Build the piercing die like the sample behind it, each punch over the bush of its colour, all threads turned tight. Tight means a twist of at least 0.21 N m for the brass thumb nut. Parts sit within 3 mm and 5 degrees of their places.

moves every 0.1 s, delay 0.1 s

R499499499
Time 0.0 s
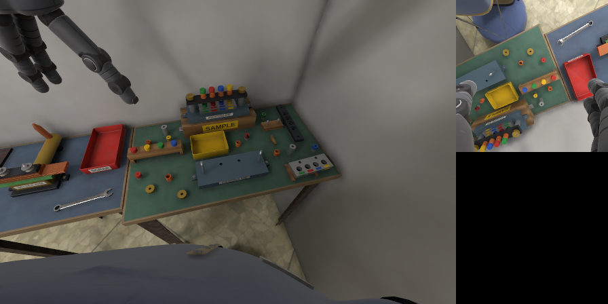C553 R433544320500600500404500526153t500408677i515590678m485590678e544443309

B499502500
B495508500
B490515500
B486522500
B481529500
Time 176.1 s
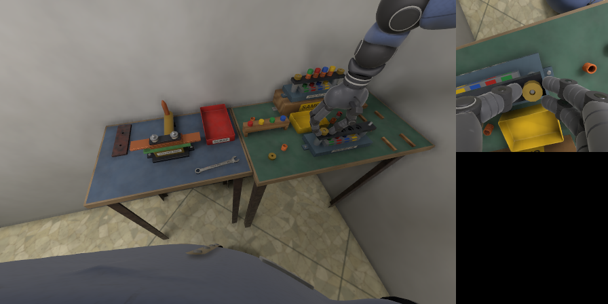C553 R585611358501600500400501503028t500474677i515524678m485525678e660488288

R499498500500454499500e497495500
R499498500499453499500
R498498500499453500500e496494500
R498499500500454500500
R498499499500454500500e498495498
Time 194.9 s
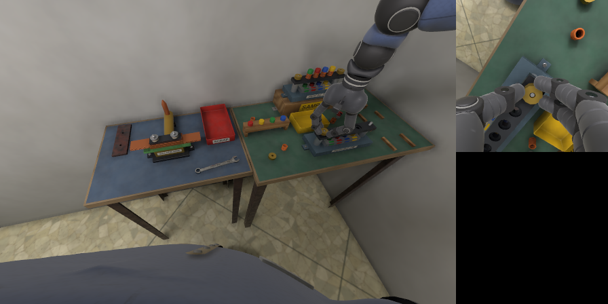C553 R585611357501600500429501571015t500479676i515512676m485520678e662491289

hold
Rt500514495i500495498m500485495
Rt500505498i500498499m500495498
R501498501500500500500t500499500i500501500m500501500
Rt500498500i500502500m500502500
R500499501500500500500t500497500i500503500m500503500
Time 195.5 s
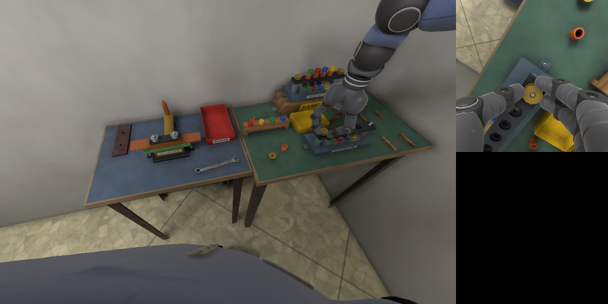C553 R585611357500600500429501571018t500477676i515514677m485522678e661491289

R500499501500499500500t500497500
R500498501500497500500
R500498501500489500500t500501500i500502500
R500498501500483499500
R500498500501488499500
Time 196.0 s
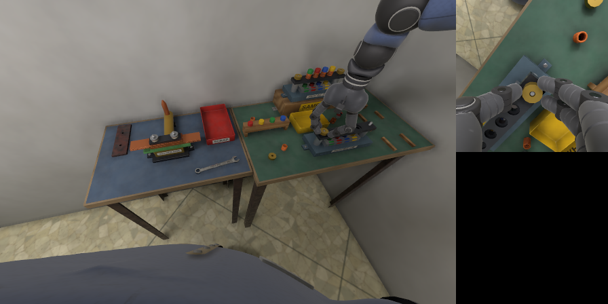C553 R585611357500600499421501562024t500475676i515517677m485525678e661491288

R499498500501495500500
R499498499500499500500i500499499
Rt500502499
Rt500499500i500502501m500496500
Ri500503501m500495500
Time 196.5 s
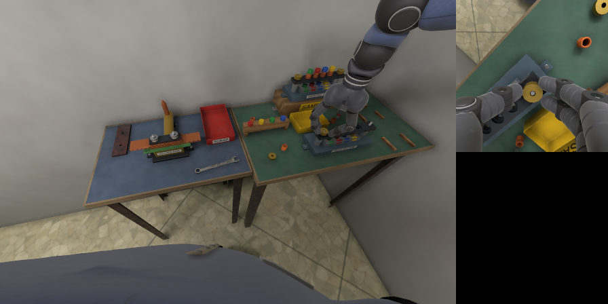C553 R585611357501600500417501556024t500475676i515518677m485525678e661491288

Rm500495500
R499499500m500495500
R499499500500501500500m500494500
Rt500506498i500496499m500495498
Rt500511497i500492498m500492497
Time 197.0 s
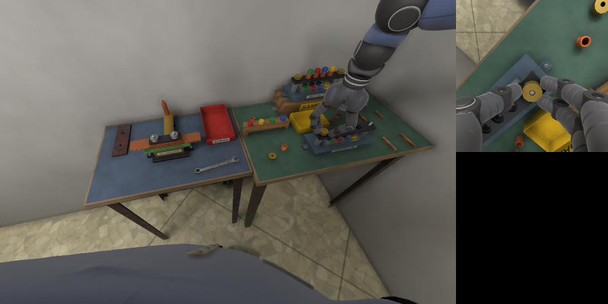C553 R585611357501600500417501556024t500474676i515521678m485519679e661491288

Rt500509497i500494498m500494497
R499498499500501500500t500509497i500494498m500492497
R499498499500503500500t500511497i500493498m500490496
R498499499500507500500t500512496i500491497m500488496e501500499
R498499499500521500500t500513495m500488495
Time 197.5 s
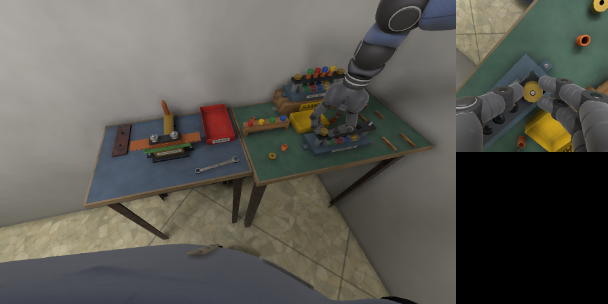C553 R585611357501600500419501559019t500477676i515518677m485519678e661491288

R498499499500533499500t500515494i500490496m500486494
R499499499500524499500t500514495i500493498m500486495e503504500
Rt500511496i500496498m500486495
Rt500512496i500495498m500485495
Rt500514495i500492497m500484494
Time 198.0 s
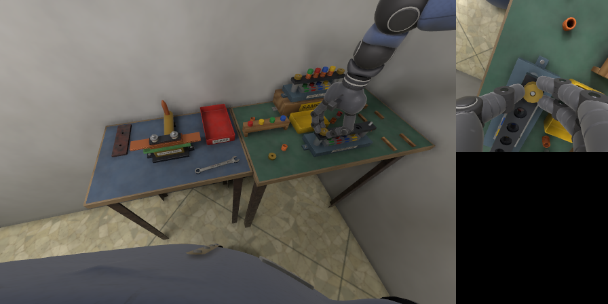C553 R585611357501600500444501583017t500478675i515515676m485519678e661491289

R499498499500504500500t500516494i500491497m500482493
R499499499500521500500
R498499499501536500500e503507500
R499499500501528500500
R500499500500512500500
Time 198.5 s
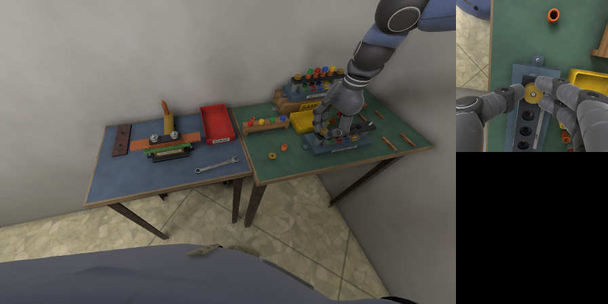C553 R585611357501600500474500596016t500479675i515513676m485521678e662493289

Ri500496498m500480492
Rt500517493i500495498m500478492
R501499500500503500500
R500499500500519499500
R500499500500536499500e502505501
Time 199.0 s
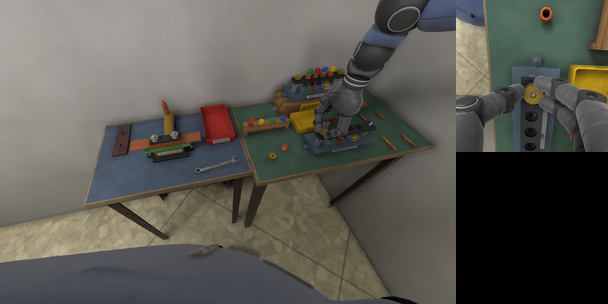C553 R585611357500600500484500599015t500479675i515511676m485521678e662493289

R501499500500530500500m500476491
R502500498500513500500t500516494i500499500
Ri500501501
R502500498i500502501m500477491
Rt500514495i500501500m500478492
Rt500506498m500491497
Rt500499500m500500501
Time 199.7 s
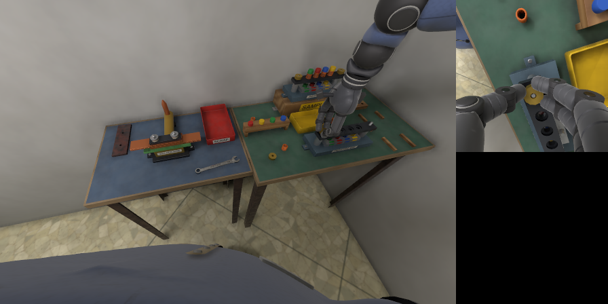C553 R584611357500600500516500599013t500480675i515508675m485523679e663494289

R503500499500501499500t500498500i500502500m500501500
R503500499500500499500t500497500i500503500m500502500
R502500498500499500500t500497499i500504500m500503499
R503500498500497500500t500498500m500503500
R503499499500484500500t500501500i500504501
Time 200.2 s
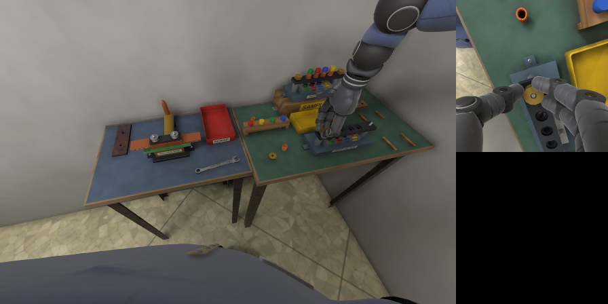C553 R584611357500600500515500599018t500477675i515509674m485525679e663494289

R503499500500467499500i500504501e499496499
R503499500499457499500i500504501m500502501
R502498500499455500500t500501500m500501500e499495498
R501499500500455500500
R500499500500456500500t500502500i500499500e499496498
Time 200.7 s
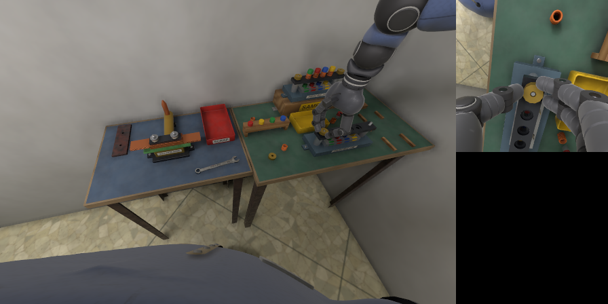C553 R585611357501600500456501590023t500477675i515515676m485528679e662492289

R500499500500470500500i500497499
R499498499500488500500t500503499i500495499
R499499499i500494498m500499500
Ri500493498
Ri500492497
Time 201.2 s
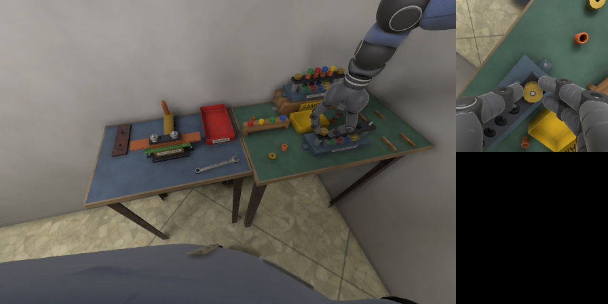C553 R585611357500600500422500562024t500476676i515517676m485527679e661490288

Rt500499500i500501501m500495499
Rt500498501i500503502m500493499
Rm500493499
R499499500500501500500t500499501i500502501m500494500
Rm500499500
Rt500506498i500495498m500496498
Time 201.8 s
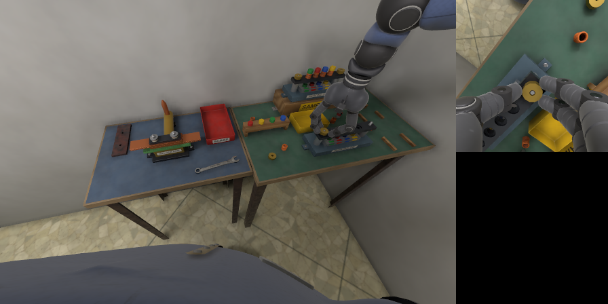C553 R585611357500600500423500563024t500474677i515520678m485520678e661490288

Rt500513495i500490496m500491496
R499498499500501499500t500510496i500492497m500493497
R499498499t500509497m500492498
R498498499500502500500t500511497i500491498m500491497
R499498499500504500500t500512496i500491497m500490496
R499498499500510500500i500491497m500489496
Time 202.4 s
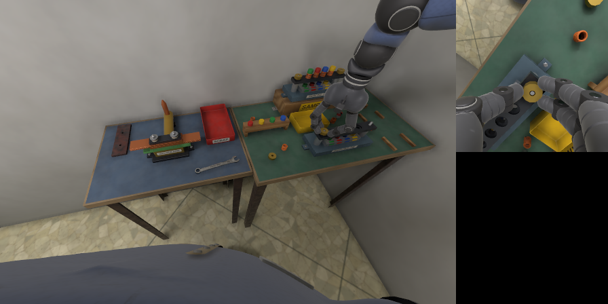C553 R585611357501600500424501565019t500477676i515517677m485519678e661490288

R498498499500517500500t500513495e502502500
R499498499500524500500i500491497
R499498499501529499500t500513495i500491497m500487496
R498498499501534499500t500511496i500493497m500488496e503506500
R498499499500537500500t500512496i500492497m500487495
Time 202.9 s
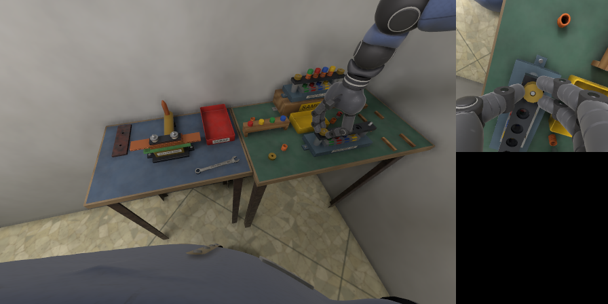C553 R585611357501600500458500591017t500478675i515515677m485520678e662492289

R499499499500526500500t500514495i500491497m500485495
R499499499500511500500t500515494i500490496m500483494
Rt500516494i500489496
Rm500482493
Rt500514495i500491497m500485495
R499498499t500506498i500496499m500494498
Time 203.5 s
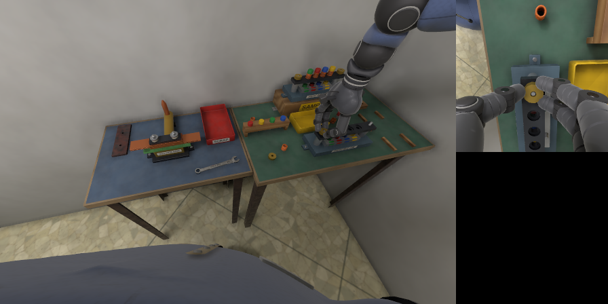C553 R585611357501600500487500599016t500479675i515515677m485520678e662494289

Rt500499500i500501500m500501500
R499498499t500498500i500502500m500502500
R500497499t500497500i500503500m500502500e500498498
R500492499t500496500i500504500m500503500
R498486499500499500500t500493501i500512500m500507500
R491487498500490500500i500512500
R483491496500478500500i500509501
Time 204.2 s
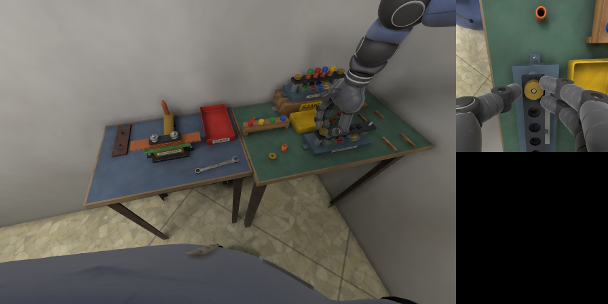C553 R585608357500600500487500599027t500473676i515521678m485525678e662492288

R478497494500469500500i500503500e489493509
R477502493500464500500t500499500e489493510
R478504494500462500500e490496511
R481504494500463500500e492498509
R482504494499463500500e493499509
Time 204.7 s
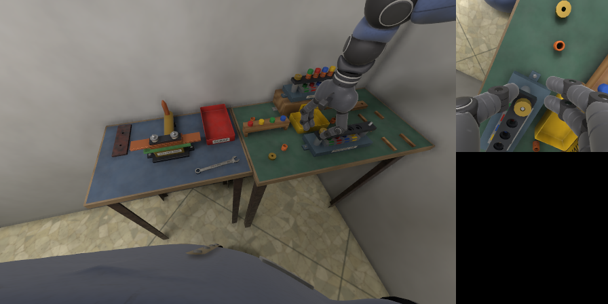C553 R575608354501600500434501575038t500470676i515529678m485530678e656487293

R482504495499462501500e492499509
R483504495500462501500e492499508
R484504495500462500500e493499508
R484504495500462500500e492499509
R484504495500462500500e492499509
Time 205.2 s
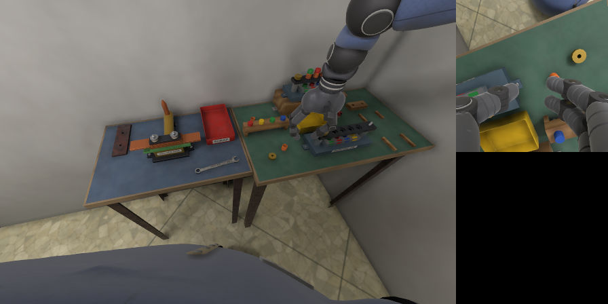C553 R565610352501600500401501512038t500469676i515529678m485530678e651485298

R484504496499462500500e492499509
R484505496499461501500e491500509
R485505496500462501500e492500508
R485505495500462500500e492500509
R484506495500462500500e490500510
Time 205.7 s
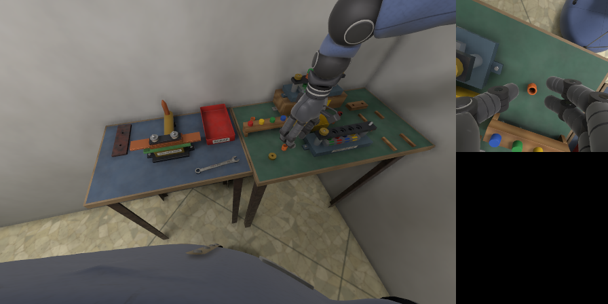C553 R557614349501600500419501441038t500469676i515529678m485530678e645483304

R484506495500462500500e490500510
R484506495500462500500e490500510
R483507495499462501500e490501510
R482508495499462501500e488502512
R482509495500462500500e487503513
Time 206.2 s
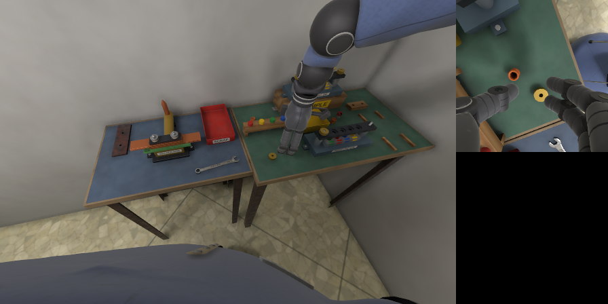C553 R549618347501600499480500402038t500469676i515529678m485530678e637482310

R482511495500464500500e487504514
R483513495500469500500e488505514
R488512496500478500500
R494511497500487501500
R497507499500494501500
